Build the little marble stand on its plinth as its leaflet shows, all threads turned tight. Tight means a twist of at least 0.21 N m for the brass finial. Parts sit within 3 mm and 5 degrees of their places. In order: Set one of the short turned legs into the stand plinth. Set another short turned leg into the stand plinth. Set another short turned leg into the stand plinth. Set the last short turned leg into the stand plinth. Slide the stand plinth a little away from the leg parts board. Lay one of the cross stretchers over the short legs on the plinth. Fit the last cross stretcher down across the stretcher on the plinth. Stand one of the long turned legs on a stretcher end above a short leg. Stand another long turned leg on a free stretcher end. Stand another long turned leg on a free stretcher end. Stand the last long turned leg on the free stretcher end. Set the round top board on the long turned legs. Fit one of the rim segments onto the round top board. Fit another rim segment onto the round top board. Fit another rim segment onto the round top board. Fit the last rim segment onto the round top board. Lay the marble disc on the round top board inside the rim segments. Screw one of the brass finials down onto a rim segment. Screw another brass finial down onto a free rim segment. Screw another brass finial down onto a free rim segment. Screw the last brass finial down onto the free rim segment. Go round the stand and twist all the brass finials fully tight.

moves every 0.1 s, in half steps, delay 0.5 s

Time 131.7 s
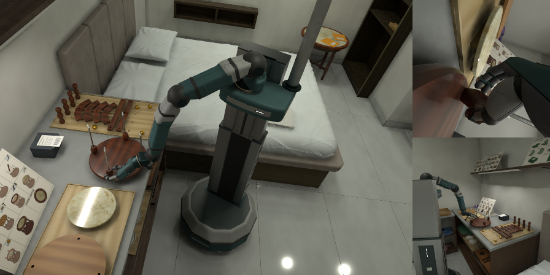C545 R414799475417547531465500406040t515520624i524574625m506575625e491686496

hold
hold
Rt500505500i500495500m500495500
hold
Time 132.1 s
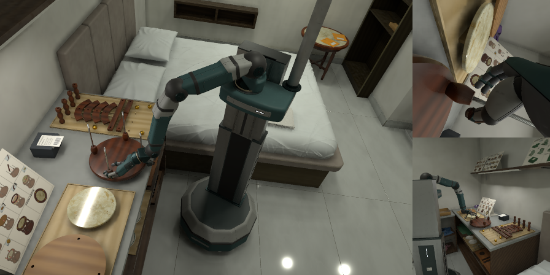C545 R414791475417547531465500406040t515520624i524574625m506575625e489678496

Ri500495500m500495500
Rt500504500i500495500m500495500
Rt500504500i500495500m500495500
Ri500495500m500495500
Rt500504500i500495500m500495500
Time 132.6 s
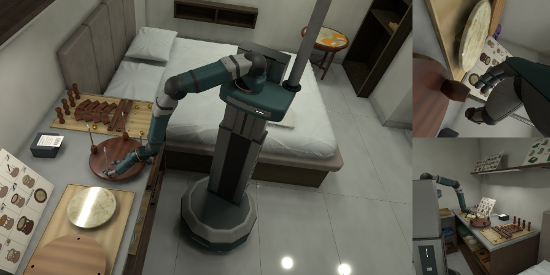C545 R413790476417547531465500406036t515521624i524572625m506573625e489677496

Rt500504500i500495500m500495500
Rt500504500i500495500m500495500
Rt500504500i500495500m500495500
Rt500504500i500495500m500495500
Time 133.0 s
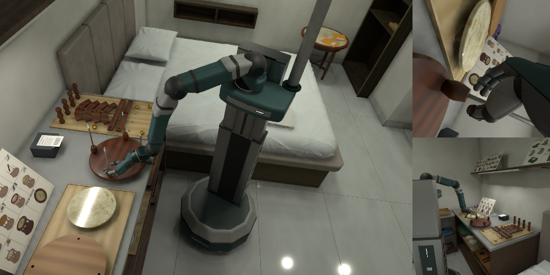C545 R413790476417547531465500406023t515527624i524565625m506566625e489677496

Rt500504500i500495500m500495500
Rt500504500i500494500m500499500
Rt500504500i500497500m500500499
Rt500504500i499500499
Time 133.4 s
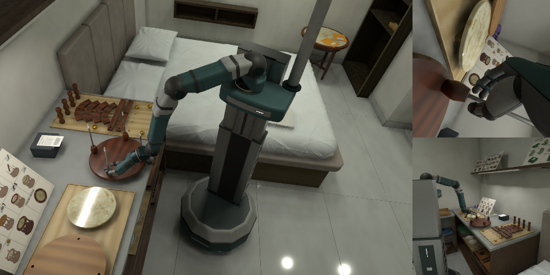C545 R413790476417547531465500406014t515531624i524559625m506561625e489677496

Rt500505500
Rt500505500
Rt500501500i500499500
R504500499t501509496i499494498m500495498
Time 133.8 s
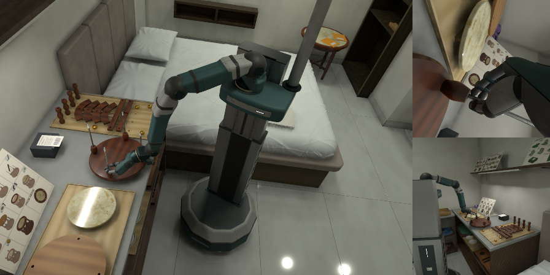C545 R413790475417547531465500406006t515535624i525555626m506558626e489677496

R512500500t502518492i498489496m499490495
R524500501t503524489i497487495m499487494
R534500501500498500500t502519491m499488494
R541500503i498490496
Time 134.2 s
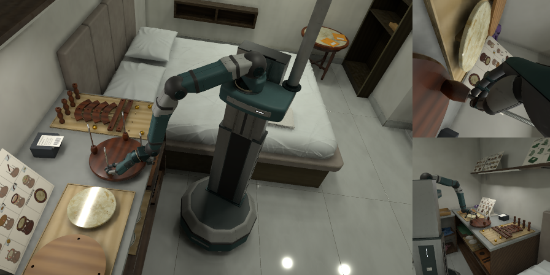C545 R413790476417547531465500406003t515539625i524556625m506559625e489677496

R541498503500498500500i498489495m500492496
R531500502t500491504i500501501m501503502
R516500500t500495504i499499501m501499502
R504500499500500500500m500498502
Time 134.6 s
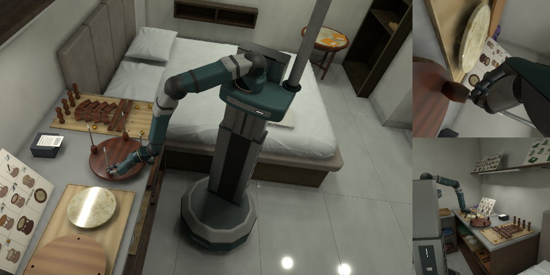C545 R417790475417547530466500406000t515548621i523552625m506556624e489676495

Rm500496501
R500500500t501504499i499496499m499498499
Rt501502498i500499499m500501498
Rt501493500i501507501m500509500
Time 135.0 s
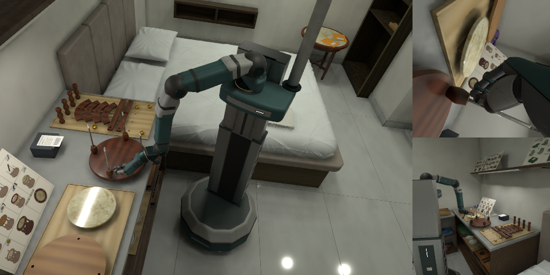C545 R424790476417547529467500406000t515546622i524553625m506555624e489675494

Rt501485500i502514500m500514500
Rt501484501i500515500m500513501
Rt500487500i499511499m500508500
hold
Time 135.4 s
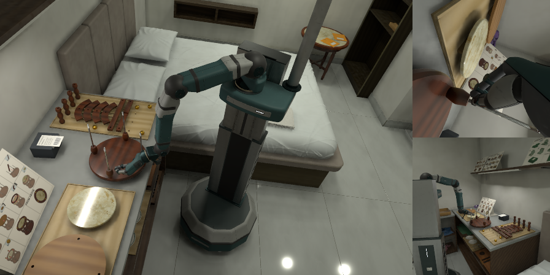C545 R424790476417547529467500406000t515543625i524551626m506553625e489674494

hold
hold
hold
hold
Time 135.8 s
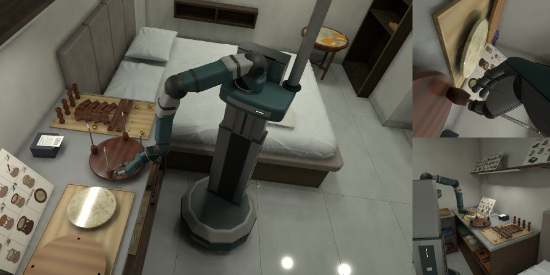C545 R424790476417547529467500406023t516528625i524566626m506567626e489675494

R496500501
R488498502
R474498502500502500500
R460496501
R454496502500504500500
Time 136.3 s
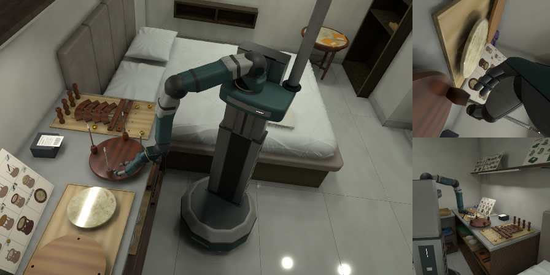C545 R424790476417547529467500406028t515525624i524568625m506568626e489674494

R452496502
R462496503500502498500
R474496502500502500500
R486496500
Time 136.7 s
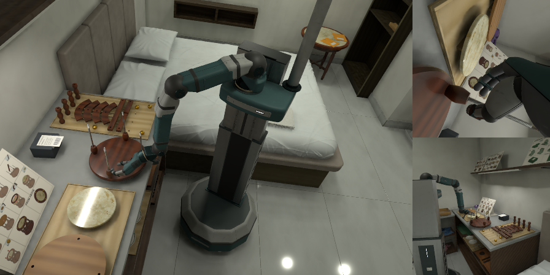C545 R419789476417547530466500406028t515525624i524568625m506568626e489675495

hold
hold
R500500500t500506500i500496500m500495500
hold
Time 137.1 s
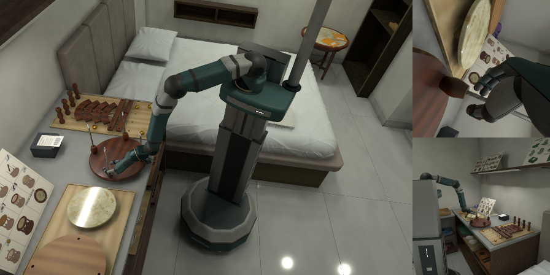C545 R411789476418547532464500407028t515525624i524568625m506568626e489676496

Ri500496500m500494500
Rt500505500i500495500m500494500
Rt500504500m500494500
Rt500504500i500495500m500494500
Rt500505500i500495500m500494500
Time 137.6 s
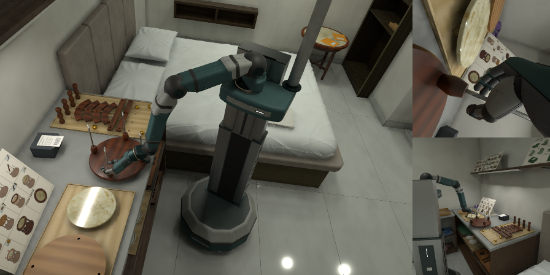C545 R410788476418547532464500407024t515527625i524566625m506566626e489677497

Rt499505500i500495500m500494500
Rt499505500i500495500m500494500
Rt500505500i500495500
Rt500505500
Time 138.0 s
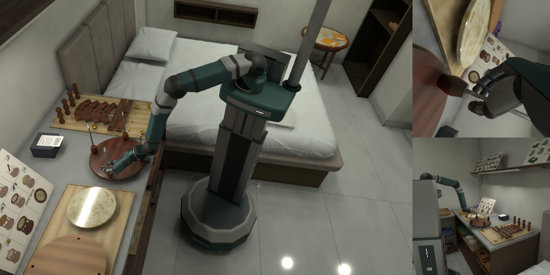C545 R410789476417547532464500407010t516534624i524560625m506558626e489677497

Rt501505498i499497499m500498498
R504500499t501512495i498494497m499494496
R512500500t502519491i498490495m499491494
R524500499t502520491i498489495m499491495
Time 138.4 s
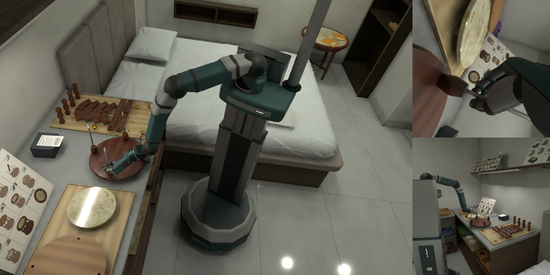C545 R410789476417547532464500407000t515539625i524556626m506552626e489677497

R536500499500498498500t503521490i497488495m499490495
R544500498t503524488i497487494m498490494
R546500500502498500500i497486494m498490494
R547502502502496500500t502524488i497485494m497489494
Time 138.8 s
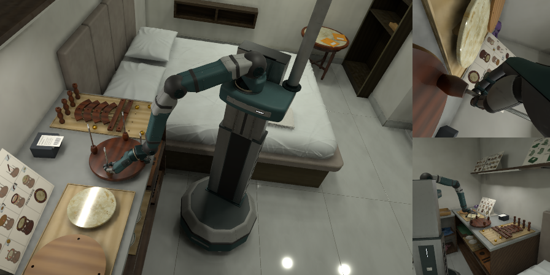C545 R410788476417547532464500407000t515542624i523555626m506550624e489677496

R547502504
R547502506
R547500506500498500500t501520490i497483493
R545500506t501518490i497482492
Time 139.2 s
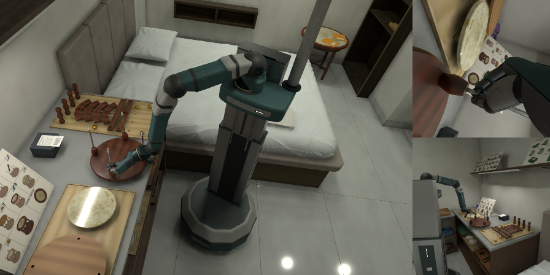C545 R417788476417547530465499406000t517545623i524555625m508548624e489674495

R545502508t501519490i496484493
R546502510502498498500i494484493
R542502508
R531502506
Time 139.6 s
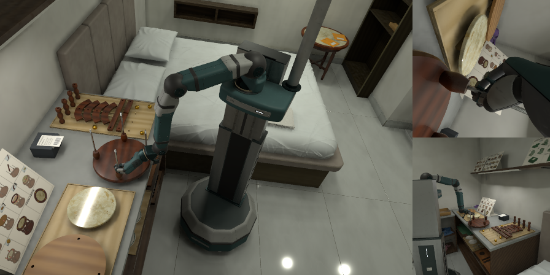C545 R424788476417547529467500406000t517549621i523556626m505544622e489673494

R515502504m500496498
R504502501t501511494i499489496m500497499
Rt500503499i500497499m500499500
Rt501498500i500502500m500502500
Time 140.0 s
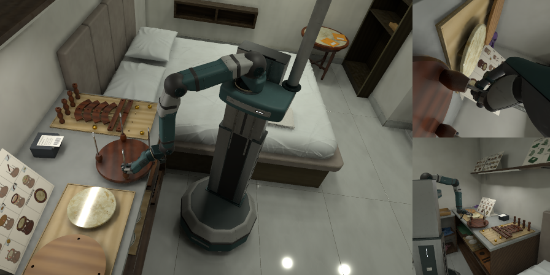C545 R432788478416547528468500405000t517551621i523556626m505542621e489672493

Rt500496500i499503500m500504500
Rt499492501i499505500m500511502
Rt499479503i500517500m501525504
Rt498477504i501515500m501531504
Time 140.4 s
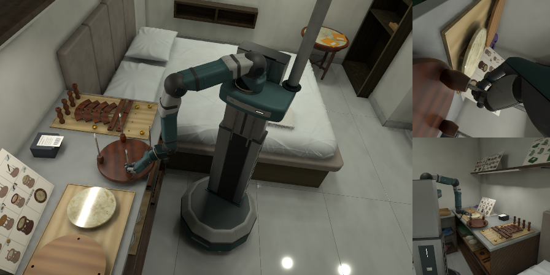C545 R434788478416547528468500405000t517551620i524556626m505542621e489672493

Rt498477503i500511499m501520502
Rt499486501i500503499m501510501
Rt499491501
Rt500496500
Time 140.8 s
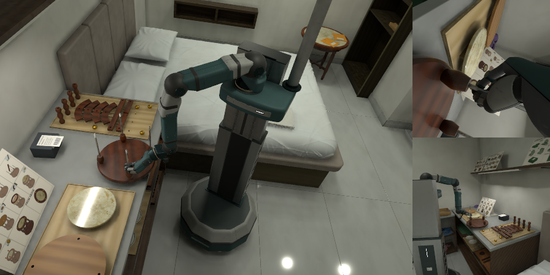C545 R434789478417547528468500405000t517544621i523564626m505552622e489672493

hold
Rt500499500
hold
hold
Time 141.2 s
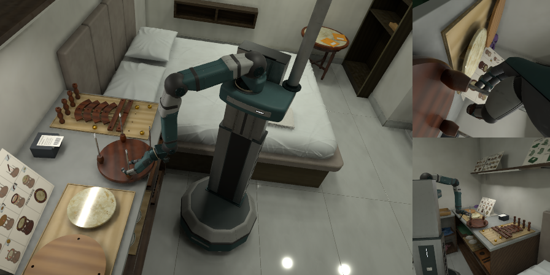C545 R434789478417547528468500405036t515522624i523574625m506573625e489672493

R492498497t500495500i500505500m500506500
R481494493
R462490485
R446480477
R448454475
R463426479t500506500i500495500m500495500
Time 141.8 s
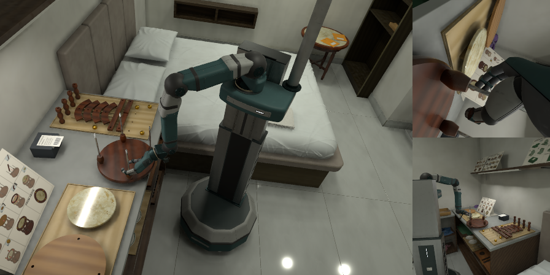C545 R434789478417547528468500405040t515519624i523574625m507574625e489672493

R484408500497504496500
R496404527495508493500t500501500
R492418558490518489500t500502500i500501500m500501500
R487438584486524484500t501508499i500497500m500497500
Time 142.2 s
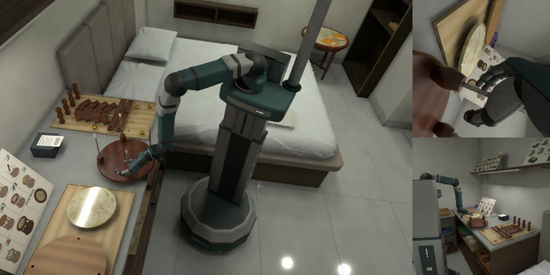C545 R425785475416547528468500405050t515515624i524579625m507580625e489668492

R483450597483528482500t501515498i500494499m500494499
R481456597483530482500t500502500i500498500m500499500
R481458597484530484500t499495500m500501500
R483458597484530484500t499492501m500502501
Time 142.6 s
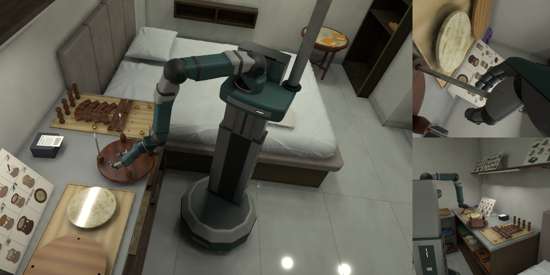C545 R422767476419551530465499406041t515518624i524574625m507575625e488649495

R483460597484530484500
R483466597484530484500
R483478595484530486500
R483490595484532486500
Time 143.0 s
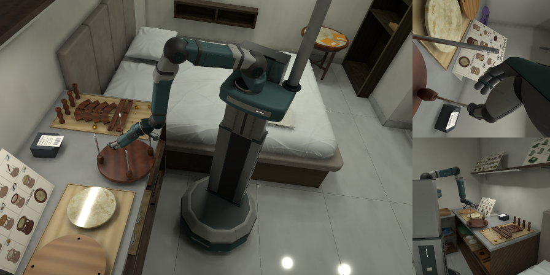C545 R419758495433564538446494416030t516527624i524571625m507572625e487635507

R481506595482532488500
R483522595482532488500
R484540593484530488500
R484554591485530490500
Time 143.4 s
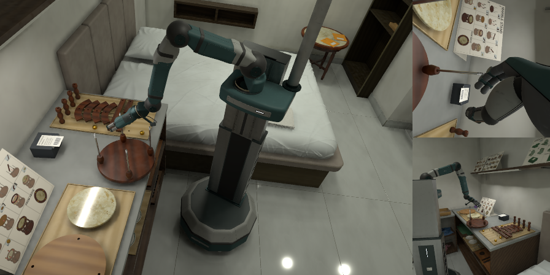C545 R416750517452576543426492433038t515520624i524573625m507573625e489626518

R486566589485530492500
R485572585485528492500
R485572583485528492500
R487574583485528492500
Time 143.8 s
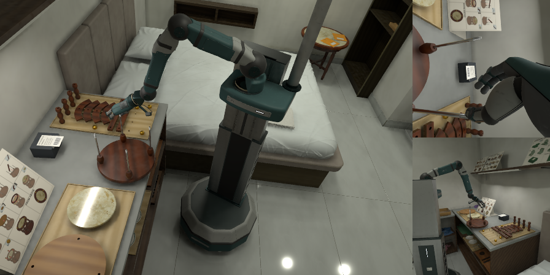C545 R413753534467585542414491450038t515520624i524573625m507573625e488629529

R487574583485526494500
R487574581487526494500
R487574581487526494500
R488572578487526496500
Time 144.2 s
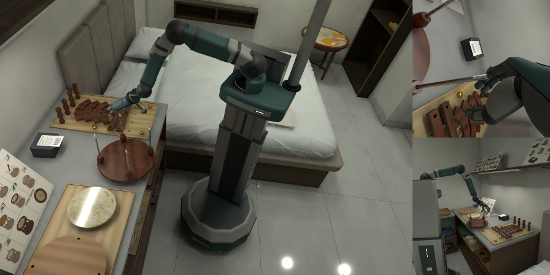C545 R410768552482591538405493470038t515520624i524573625m507573625e485643539

R491562568488524498500
R491550556490518497500
R493534539494512499500
R497522523496508501500
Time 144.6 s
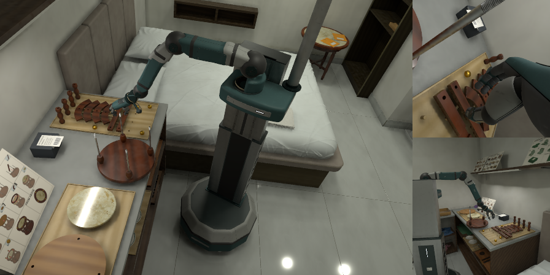C545 R408783568494595530401497490038t515520624i524573625m507573625e486661548

R500510512
hold
hold
hold
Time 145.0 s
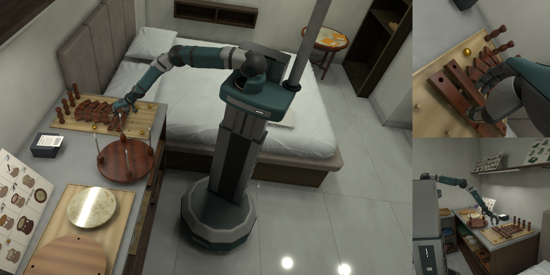C545 R406796581501598522400500506038t515520624i524573625m507573625e489678552

R500508498
R498520500
R498538500
R500548500
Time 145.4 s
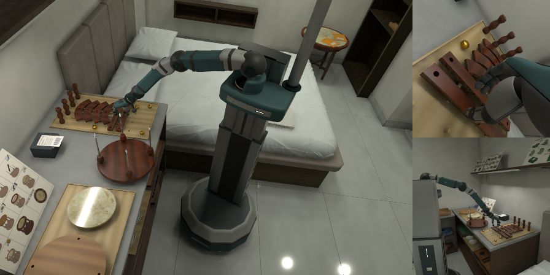C545 R406798584502598521400500509038t515520624i524573625m507573625e490680553

R506544499
R508532499
R512522498
R514516498500500500500
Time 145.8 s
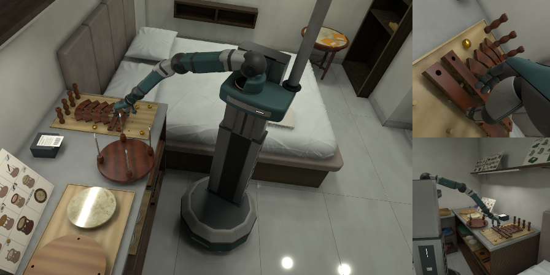C545 R406802584502598521400500508038t515520624i524573625m507573625e492687552

hold
R504502499
hold
Rt500505500i500495500m500495500
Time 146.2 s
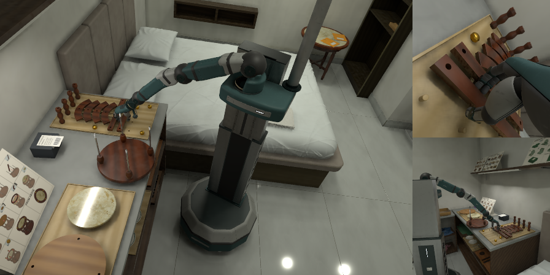C545 R407809583502598521400500508038t515520624i524573625m507573625e496697551

hold
Rt500505500i500495500m500494500
Rt500504500i500495500m500494500
Rt500499500i500495500m500499500
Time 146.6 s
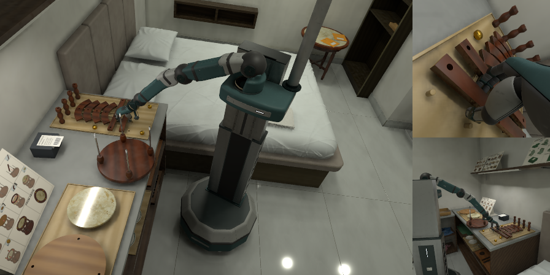C545 R409810583502598521400500509038t515520624i524573625m507573626e495696551

Ri500495500
Rt501506499i500498499m500496498
Rt502519496i499494498m499490497
Rt503530490i498490496m499486494
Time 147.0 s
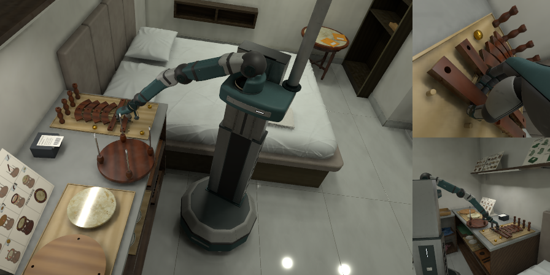C545 R408810583502598521400500508028t515525624i524567625m507568626e495696551

Rt503531489i498487496m499485494
Ri498486495m499484494
hold
hold
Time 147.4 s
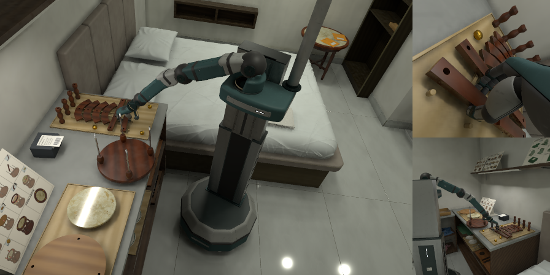C545 R409810583502598521400500509025t515525624i524565625m506567625e495696551

hold
R500490502
R500478500
R502458498
R509440489
R522430469500498500500
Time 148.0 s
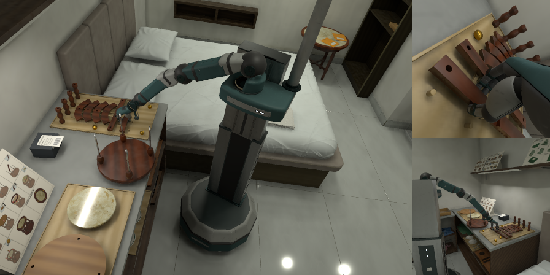C545 R408810583502598521400500508024t515527624i523565625m506566625e495696551

R537430447498496500500
R549434433498494498500
R554440424496494499500
R556444422496494499500
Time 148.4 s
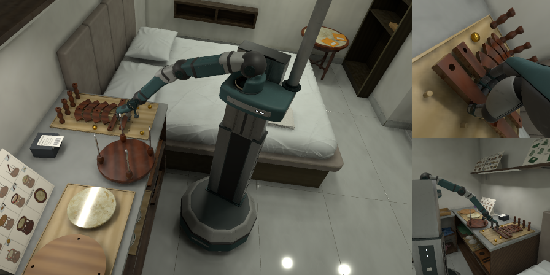C545 R409804583501598521400500508024t515527624i523565625m506566626e491683553

R556444422496494499500
R556444422496492499500
R554444420496492499500t501529489
R547444417496490499500
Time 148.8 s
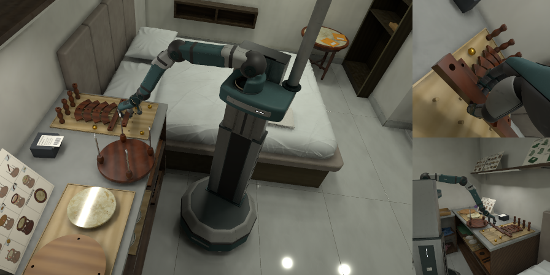C545 R417790571500598520400499505024t515527624i523565625m506566626e486658549

R541442416496490499500
R531442413495488497500
R520440408495486497500
R507438406496486499500
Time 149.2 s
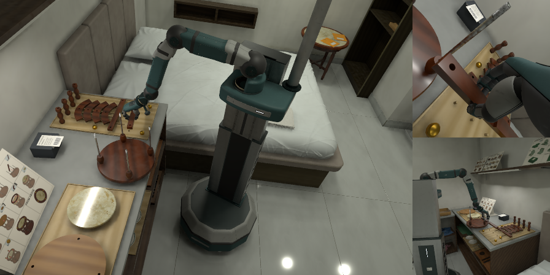C545 R428778555499598518400499500024t515527624i523565625m506566626e486641542

R496438408496486499500
R485438407496486499500
R477440408496486499500
R473440409496488499500
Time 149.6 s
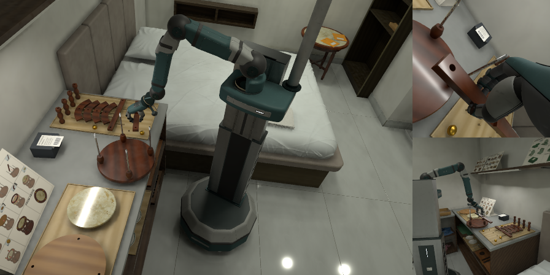C545 R436765536498599514400499491024t514527624i523565625m506566626e489627532

R474440411496488499500
R475446417496490499500
R478458426496492499500
R485492450498494498500
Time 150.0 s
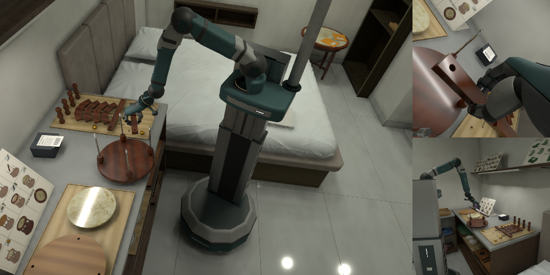C545 R435753519497599512402500482024t514527624i523565625m506567626e494617521

R492526471
R498544486500498500500
R501542494
R503534495
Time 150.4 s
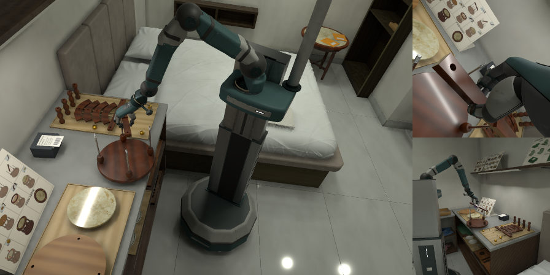C545 R429742502498600508403500475024t516527624i523565625m506566626e498611513

R503524495
R502514498
hold
hold
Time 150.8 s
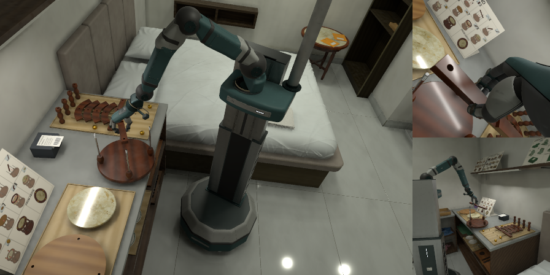C545 R428748496498600508404500472024t515527624i523565625m506566626e495616511

hold
R501500496498502500500
R503498494t500529489i499486496m500485493
R505498491498502500500
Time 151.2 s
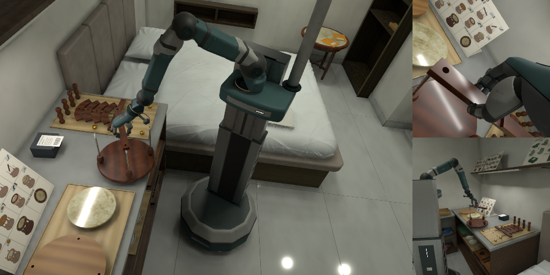C545 R428751496498600508404500472024t515526624i523565625m505566625e494619511

R505498491496502501500
R505498489
R505500489496502499500
R505500491
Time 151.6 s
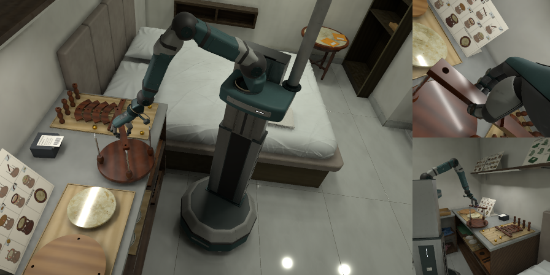C545 R429751495498600507404500472024t514527624i523565625m506566625e494619510

R505500491498502500500
R503500494
R501504496498500500500t503529490
R500508498
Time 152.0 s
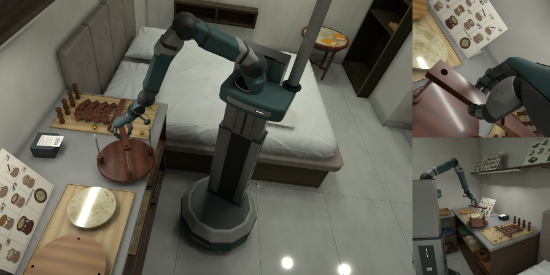C545 R429751494498600505403499474024t513527624i524564625m506566625e494618510

R500510498
R500500500
hold
R500500498t505529490
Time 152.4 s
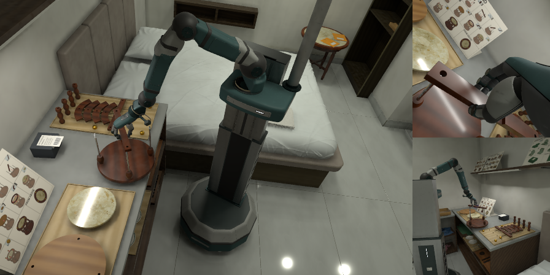C545 R430751493498600504403499475024t513526624i524564625m506567625e494619509

hold
hold
hold
R500496498
